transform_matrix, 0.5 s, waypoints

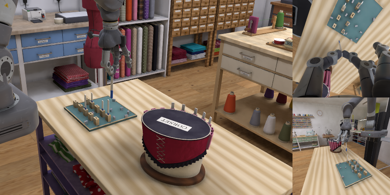R 579 125 1042, 4 1 -100, 92 38 4, 0, tips 0 -9 175, 30 95 176, 0 10 177, -30 95 176. Base. Camera -201 -898 1520, 63 65 -42, 73 -68 4
matrix: -0.381 0.924 0.037 0.579 0.924 0.381 0.006 0.125 -0.008 0.036 -0.999 1.042; gripper: 0.000; thumb: 0.000 -0.009 0.175; index: 0.030 0.095 0.176; middle: 0.000 0.010 0.177; ring: -0.030 0.095 0.176
base: 0.000 0.000 0.000

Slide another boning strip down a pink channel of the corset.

matrix: -0.689 0.725 0.010 0.607 0.725 0.689 -0.008 -0.061 -0.013 0.002 -1.000 1.095; thumb: 0.000 0.012 0.164; middle: 0.000 -0.022 0.159; ring: -0.030 0.094 0.176
